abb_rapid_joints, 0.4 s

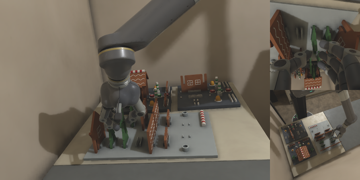R joints -28 67 -21 59 -33 70 11, 770 78 107, 11 -51 -85, 99 -2 14, 17, tips 0 -21 176, 30 19 178, 0 19 178, -30 19 178. Torso joints 884. Base. Camera 650 855 446, 9 -95 -30, -99 -5 -13
MoveAbsJ [-28.2,67.3,-21.0,59.2,-33.1,70.1,10.9], vmax, fine, tool0;
g_MoveTo 16.8;
Set_thumb [0.0,-20.9,175.7];
Set_index [30.3,18.6,177.7];
Set_middle [0.0,19.2,178.1];
Set_ring [-30.3,18.9,178.1];
Set_torso [884.1];
Set_base [0.0,0.0,0.0];

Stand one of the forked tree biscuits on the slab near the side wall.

MoveAbsJ [-27.9,69.3,-20.8,58.3,-32.7,68.9,11.9], vmax, fine, tool0;
g_MoveTo 12.7;
Set_thumb [0.0,-19.1,176.4];
Set_index [30.3,17.1,177.7];
Set_middle [0.0,18.1,178.0];
Set_ring [-30.3,16.9,178.1];
